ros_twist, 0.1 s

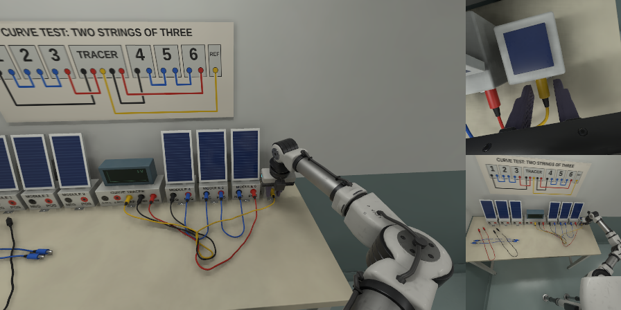R 863 -153 47, 26 2 -96, 7 -100 -1, 29. Base. Head 0 30. Camera 260 0 561, 87 0 -50, 0 -100 0

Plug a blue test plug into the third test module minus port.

twist: {linear: {x: -0.031, y: 0.009, z: 0.110}, angular: {x: 0.00, y: 0.00, z: 0.00}}
gripper: {position: 0.029}
cmd_vel: {linear: {x: 0.000, y: 0.000}, angular: {z: 0.00}}
head: {pan: 0.00, tilt: 0.00}
